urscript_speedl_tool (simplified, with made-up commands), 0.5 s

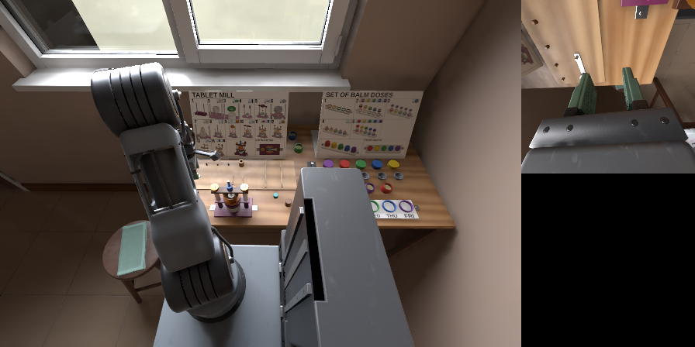R -249 660 484, 1 100 0, 13 -1 -99, 40. Base. Head -89 54. Camera 1547, 0 81 58, 100 0 0

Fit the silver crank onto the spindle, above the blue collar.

speedl(in_tool([-0.113, -0.129, 0.115, 0.00, -0.01, -1.04]), a=5)
rq_move(147)
set_base([0.000, 0.000, 0.000])
set_head([0.00, 0.00])
